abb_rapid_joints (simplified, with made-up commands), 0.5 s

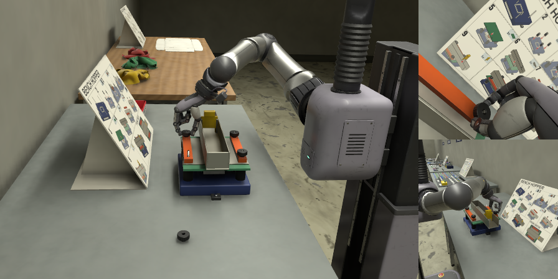R joints 149 67 46 137 -102 -72 75, 414 -168 110, -2 1 -100, 99 -12 -2, 11, tips 13 24 104, 12 56 105, 6 38 53, -9 35 47. Torso joints 635. Base. Camera 475 885 522, -11 -92 -38, -99 10 4
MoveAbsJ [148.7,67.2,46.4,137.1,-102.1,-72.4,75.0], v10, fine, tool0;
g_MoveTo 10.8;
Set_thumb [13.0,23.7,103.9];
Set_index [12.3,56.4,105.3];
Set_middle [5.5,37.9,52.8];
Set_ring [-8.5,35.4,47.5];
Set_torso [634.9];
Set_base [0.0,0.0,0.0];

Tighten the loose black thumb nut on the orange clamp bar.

MoveAbsJ [142.0,34.9,47.3,119.0,-76.7,-97.7,145.9], v300, fine, tool0;
g_MoveTo 0.0;
Set_thumb [16.0,44.8,96.9];
Set_index [16.3,32.9,96.3];
Set_middle [5.5,38.0,52.6];
Set_ring [-8.5,35.9,46.8];
Set_base [-0.2,0.1,0.0];
